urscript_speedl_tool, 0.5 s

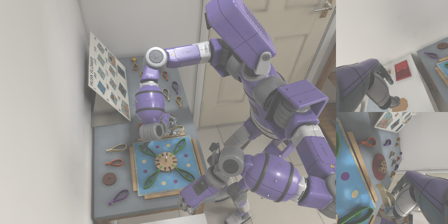R 31 1023 838, 69 70 18, -24 -1 97, 14, tips 15 28 124, 15 69 125, 6 45 63, -10 42 56. L 69 885 423, 0 100 -1, 90 0 43, 20, tips 15 -22 124, 15 -71 125, 7 -43 74, -10 -40 66. Base. Camera 1106, 0 74 68, 100 1 0

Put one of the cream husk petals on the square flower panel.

speedl(in_tool([0.002, -0.236, 0.025, 0.42, -0.08, 0.39]), a=5) # right
rq_move(255) # right
set_thumb([-0.001, -0.002, 0.002]) # right
set_index([0.000, 0.000, 0.000]) # right
set_middle([0.000, 0.000, 0.000]) # right
set_ring([0.000, 0.002, 0.000]) # right
speedl(in_tool([0.000, 0.000, 0.000, 0.00, 0.00, 0.00]), a=5) # left
rq_move(202) # left
set_thumb([0.000, 0.000, 0.000]) # left
set_index([0.000, 0.000, 0.000]) # left
set_middle([0.000, 0.000, 0.000]) # left
set_ring([0.000, 0.000, 0.000]) # left
set_base([0.000, 0.000, 0.000])
